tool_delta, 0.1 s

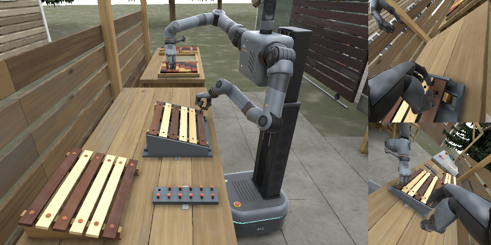R -75 412 1548, 0 100 -1, 1 -1 -100, 43, tips 17 17 124, 26 77 125, 6 76 125, -15 77 121. L 96 621 1354, -24 97 2, 74 19 -64, 1, tips 17 -33 108, 25 -56 109, 6 -44 68, -13 -41 60. Base. Camera 702, 0 47 88, 100 1 0

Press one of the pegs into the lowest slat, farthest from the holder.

R500500500t500500500i500500500r500500500 L498498509500500500499t501496499i500503498m500500500r500500500 B500500500
